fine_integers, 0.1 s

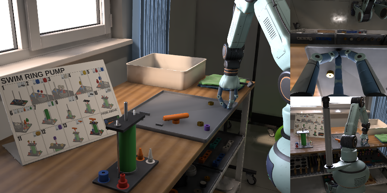R 217 -347 23, 0 1 -100, 63 78 0, 5, tips 0 -9 145, 10 5 145, -10 5 145. Base. Camera 119 1156 565, 30 -90 -32, -95 -31 0
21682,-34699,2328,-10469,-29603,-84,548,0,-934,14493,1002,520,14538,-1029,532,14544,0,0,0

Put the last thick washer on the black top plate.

23542,-34401,4297,-10484,-29601,-82,0,0,-230,14180,-147,-81,13889,120,-65,13891,2,-6,0
